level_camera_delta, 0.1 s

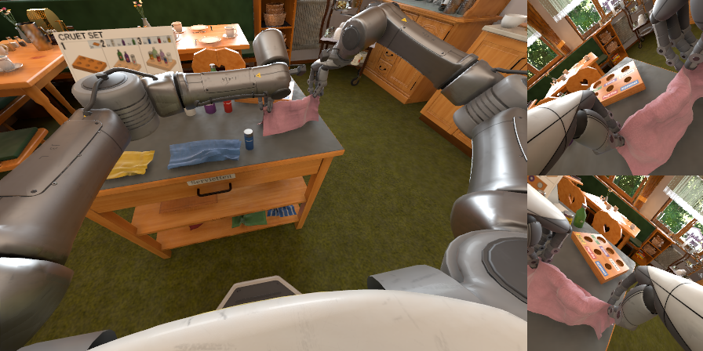R 192 328 640, 0 100 0, -29 0 96, 0, tips 19 49 131, 25 63 134, 3 49 134, -11 51 131. L 19 358 605, 0 100 0, 13 0 -99, 0, tips 17 -41 135, 24 -53 135, 8 -53 136, -11 -52 131. Base. Camera 1253, 0 79 62, 100 0 0

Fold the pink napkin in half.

R499493503500500500500t501519491i498486495m502493496r500501500 L498480505500501500500t504466485i496517492m497511494r500500500 B500500500
